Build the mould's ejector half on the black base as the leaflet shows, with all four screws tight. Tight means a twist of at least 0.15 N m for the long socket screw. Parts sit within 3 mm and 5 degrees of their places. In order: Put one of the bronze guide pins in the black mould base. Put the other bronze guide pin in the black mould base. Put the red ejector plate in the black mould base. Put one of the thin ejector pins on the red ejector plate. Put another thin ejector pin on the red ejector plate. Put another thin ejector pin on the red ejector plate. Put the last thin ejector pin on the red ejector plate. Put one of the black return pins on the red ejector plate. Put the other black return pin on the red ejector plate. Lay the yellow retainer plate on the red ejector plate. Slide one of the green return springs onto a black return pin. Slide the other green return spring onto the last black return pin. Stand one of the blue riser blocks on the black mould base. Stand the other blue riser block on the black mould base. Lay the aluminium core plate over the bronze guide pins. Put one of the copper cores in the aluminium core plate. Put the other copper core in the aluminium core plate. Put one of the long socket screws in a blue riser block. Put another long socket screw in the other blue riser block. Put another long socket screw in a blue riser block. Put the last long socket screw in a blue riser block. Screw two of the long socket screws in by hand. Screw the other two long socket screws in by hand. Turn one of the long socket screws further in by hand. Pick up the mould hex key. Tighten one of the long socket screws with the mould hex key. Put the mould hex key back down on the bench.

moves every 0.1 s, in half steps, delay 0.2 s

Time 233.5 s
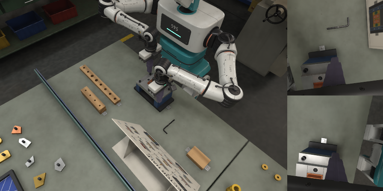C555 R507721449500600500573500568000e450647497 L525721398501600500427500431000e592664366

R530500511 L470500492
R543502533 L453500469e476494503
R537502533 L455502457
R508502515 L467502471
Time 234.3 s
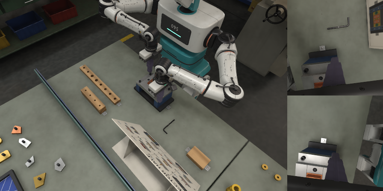C555 R508721449500600500573501568000e450647497 L525721398500600500427500432000e592663366

R526500510e510490485 L474500496
R540500527e508488491 L459500480
R534500531 L462500471
R508500515 L470500471
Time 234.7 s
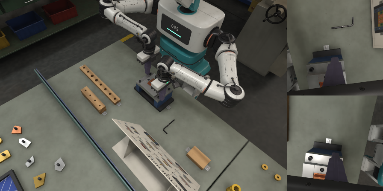C555 R508721448497600500574502567000e451646494 L526721400504600500427503432000e590663366

R474502490 L506502503
R466500475 L531500528
R483498474 L523500531
R503500484 L496500520
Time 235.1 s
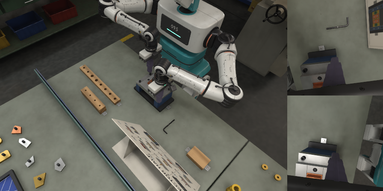C555 R508721449500600500573500568000e450647497 L524721398501600500427500432000e592664366

R525502508 L473500494
R538502529 L456500474
R545502546 L448500453
R528502544 L459502450e494492500
